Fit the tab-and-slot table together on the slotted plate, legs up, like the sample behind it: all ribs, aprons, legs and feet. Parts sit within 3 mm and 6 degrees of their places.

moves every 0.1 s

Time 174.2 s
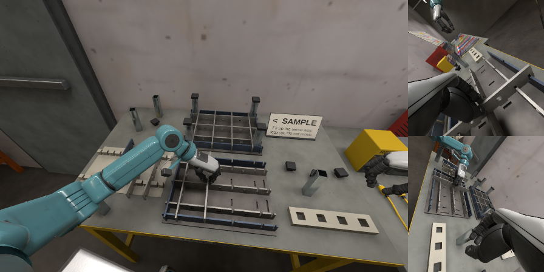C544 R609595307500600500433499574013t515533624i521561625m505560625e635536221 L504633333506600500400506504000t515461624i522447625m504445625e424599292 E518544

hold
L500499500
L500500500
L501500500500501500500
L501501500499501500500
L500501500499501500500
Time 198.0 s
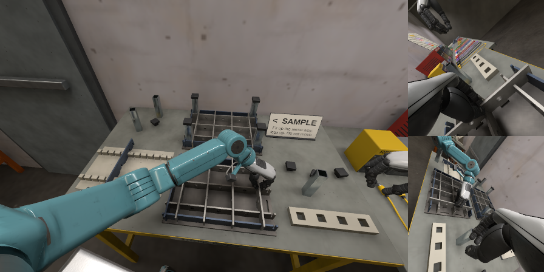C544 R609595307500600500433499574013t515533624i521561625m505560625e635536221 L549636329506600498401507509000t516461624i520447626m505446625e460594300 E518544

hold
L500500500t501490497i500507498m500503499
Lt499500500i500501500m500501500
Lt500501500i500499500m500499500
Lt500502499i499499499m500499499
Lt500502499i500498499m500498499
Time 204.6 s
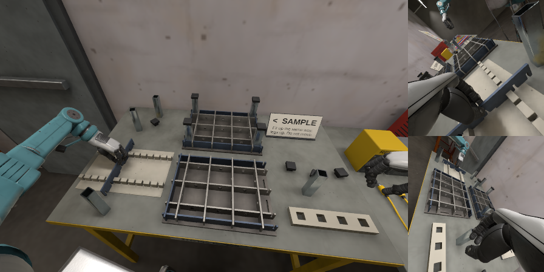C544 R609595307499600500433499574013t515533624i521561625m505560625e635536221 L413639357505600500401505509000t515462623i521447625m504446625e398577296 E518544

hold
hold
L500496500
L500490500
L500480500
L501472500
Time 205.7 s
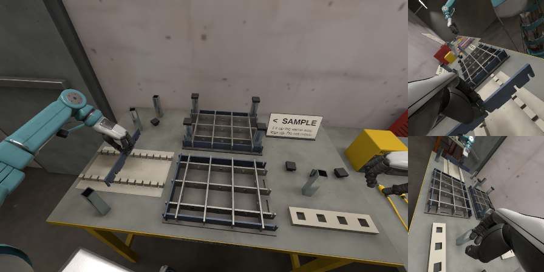C544 R610595307500600500433499574013t515533624i521561625m505560625e635536221 L428622356505600500401505509000t516462624i522447625m505446625e393574293 E518544

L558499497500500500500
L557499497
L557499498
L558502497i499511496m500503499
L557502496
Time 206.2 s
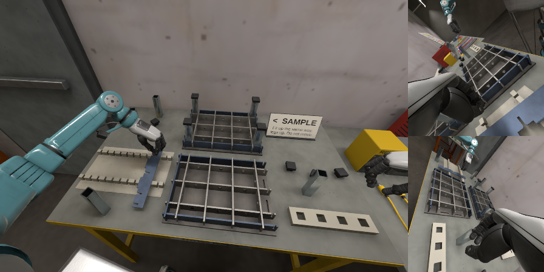C544 R609595307500600500433499574013t515533624i521561625m505560625e635536221 L458622355504600500401504509000t515457622i522450625m505450623e402581297 E518544

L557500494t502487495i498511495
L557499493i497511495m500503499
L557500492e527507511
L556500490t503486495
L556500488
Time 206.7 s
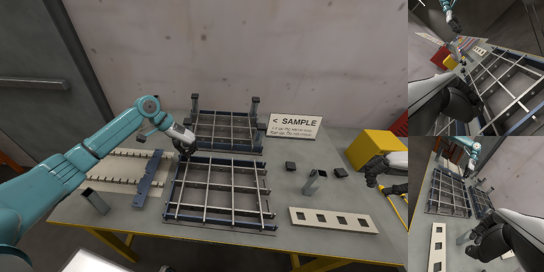C544 R609596307500600500433499574013t515533624i521561625m505560625e635536221 L487622351504600499401504509000t514457623i520450625m505451624e416586303 E518544

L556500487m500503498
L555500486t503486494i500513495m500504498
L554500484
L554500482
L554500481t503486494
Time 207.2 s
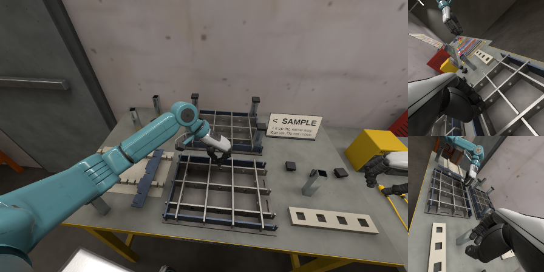C544 R610596307500600500433499574013t515533624i521561625m505560625e635536221 L513622345504600500401504509000t514457623i523451625m504451624e434589306 E518544

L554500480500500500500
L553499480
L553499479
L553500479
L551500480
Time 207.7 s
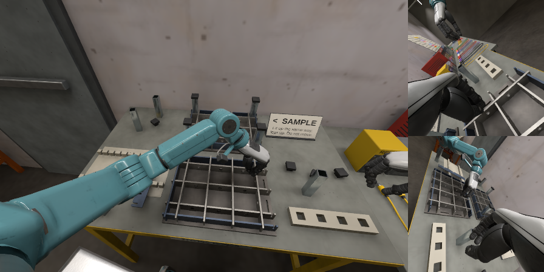C544 R610596307500600500433499574013t515533624i521561625m505560625e635536221 L544622334504600499401504509000t515457623i523451625m504451624e455589306 E518544

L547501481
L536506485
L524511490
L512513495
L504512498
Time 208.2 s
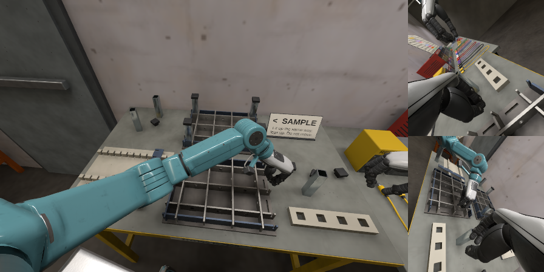C544 R609596307500600500433499574013t515533624i521561625m505560625e635536221 L558626328504600500401504509000t515457623i523451625m504451624e469588303 E518544

L500507500
hold
hold
hold
B500501507
B500502519
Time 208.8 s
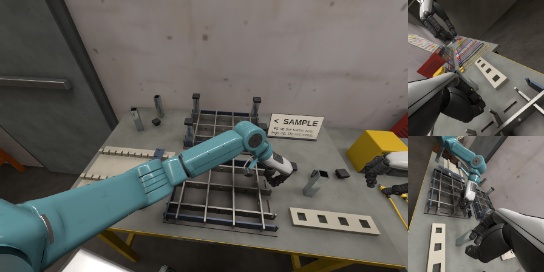C544 R609596307499600501433499574013t515533624i521561625m505560625e635536220 L558628328504600500401504509000t515457623i523451625m504451624e469589303 E518544

B501504532
B502505544
L499501501 B502506555
B502507563
B502508569
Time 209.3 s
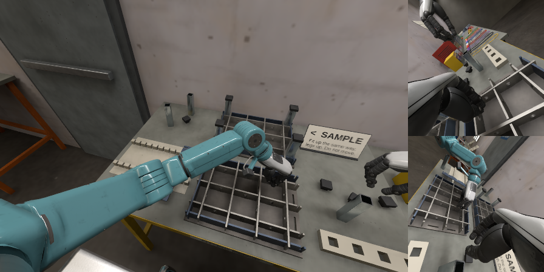C544 R609596307499600500433499574013t515533624i521561625m505560625e635536217 L558628328504600500401504509000t515457623i523451625m504451624e471589303 E518544

B502509573
B502509575
B502508573
B502508569
B502507563
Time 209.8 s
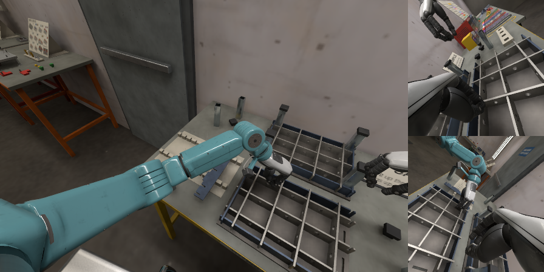C544 R609596307499600500433499574013t515533624i521561625m505560625e635536217 L558628328505600500401505509000t515457623i523451625m504451624e471589303 E518544

B502506554
B502505544
B501504532
B500502519
hold
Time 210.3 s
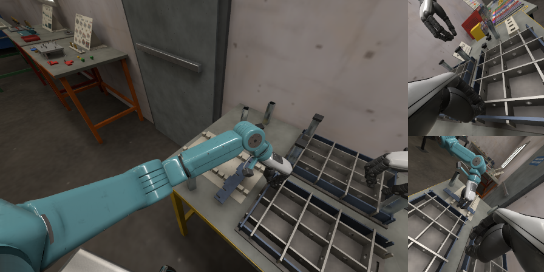C544 R610596307500600500433500574013t515533624i521561625m505560625e635536220 L558628328505600500401505509000t515457623i523451625m504451624e469589302 E518544

hold
hold
hold
hold
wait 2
E496500
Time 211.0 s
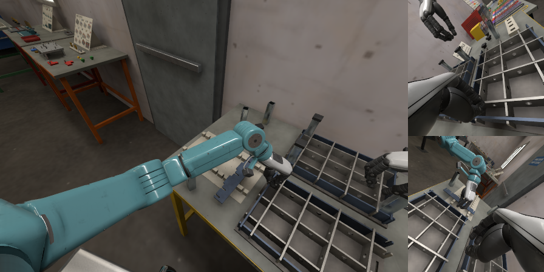C544 R609596307499600500433499574013t515533624i521561625m505560625e635536221 L558628328504600500401504509000t515457623i523451625m504451624e469589303 E518544

E478500
E447500
E413500
E386500
E372500
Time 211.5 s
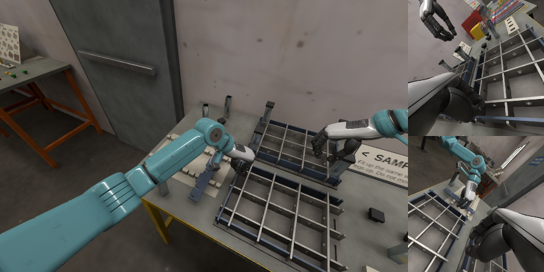C544 R581596336499600500413499549013t515533624i521561625m505560625e631536262 L525628341504600501403504478000t515457623i523451625m504451624e448589289 E500544

E375500
E394500
E426500
hold
hold
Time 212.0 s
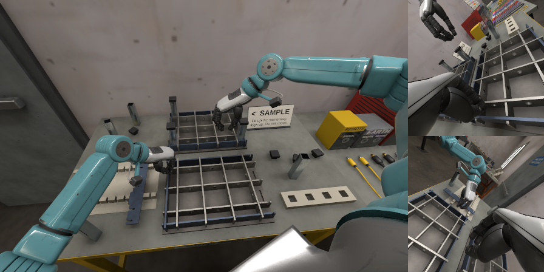C544 R517596361499600500400499499013t515533624i521561625m505560625e598536323 L467628337503600503427504432000t515457623i523451625m504451624e426589254 E470544

hold
hold
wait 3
Lt502487495i497508496
Lt501501501i498492502m500507494
Lt501521504i498469504m501513475
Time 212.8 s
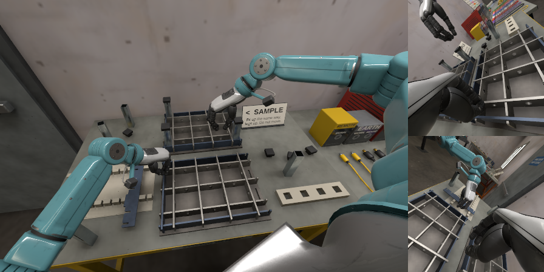C544 R515596362499600500400499497013t515533624i521561625m505560625e596536325 L465628337503600503428504431000t514457623i521449626m504452623e426589252 E469544

Lt499539504i496454501m502509459
Lt498544501i496459498m502500461
Lt500535497i495476496m500495480
Lt501521496i497487496m500497494
Lm500498497
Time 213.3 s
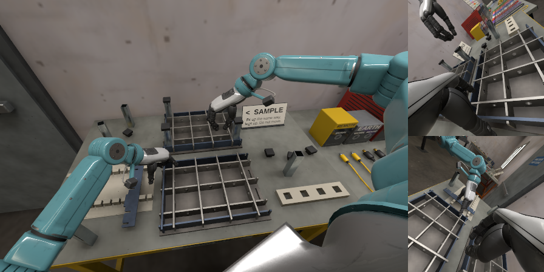C544 R515596362499600500400499497013t515533624i521561625m505560625e596536325 L465628337503600503428504431064t515508624i516399625m506458577e426589252 E469544

Lm500498497
hold
Le494496501
Le485488503
Le479481505
